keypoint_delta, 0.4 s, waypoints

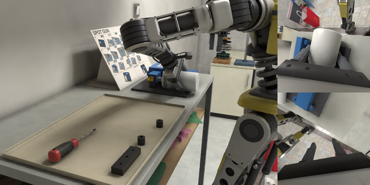R 383 220 1387, 0 100 0, -32 0 95, 54. L 204 332 1184, 55 72 42, -30 64 -71, 83. Base. Camera 391, 0 31 95, 100 -1 0

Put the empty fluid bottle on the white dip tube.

R500500500 L497499501502497501501502494 B500500500
